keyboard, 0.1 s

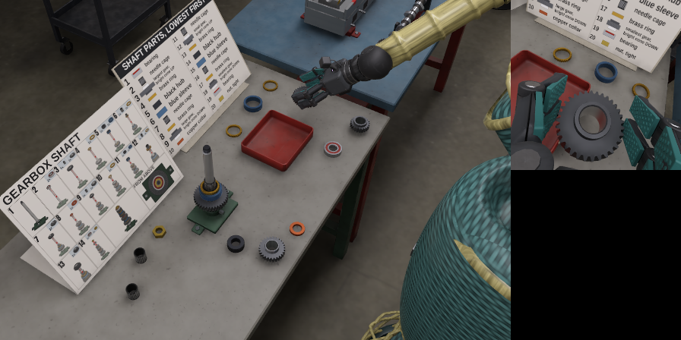R 139 1092 1191, -73 64 24, 31 0 95, 75. Base. Camera 1223, 0 77 64, 100 0 0

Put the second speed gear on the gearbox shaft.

> a12 r13 s16 x15
